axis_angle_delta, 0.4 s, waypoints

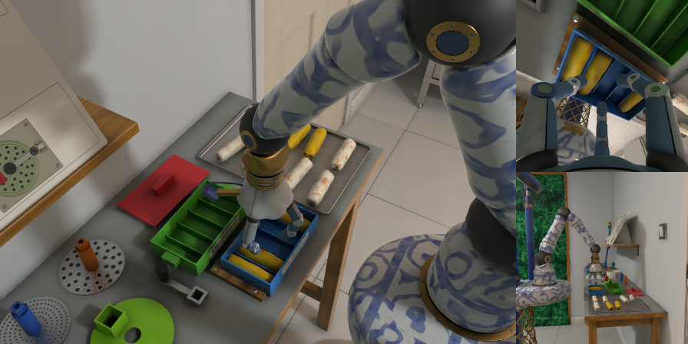R 403 53 66, 0 0 -100, 3 -100 0, 50, tips 0 -33 146, 28 16 147, -29 16 146. Base. Camera 143 491 754, 37 -59 -72, -85 -52 -1

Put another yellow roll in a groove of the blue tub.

position: 3.3 -9.6 2.3; rotation: -0.03 0.01 1.00 25.7; gripper: 5.0; thumb: 0.0 0.0 0.1; index: 0.0 0.0 0.0; middle: 0.0 0.0 0.0
base: 0.0 0.0 0.0
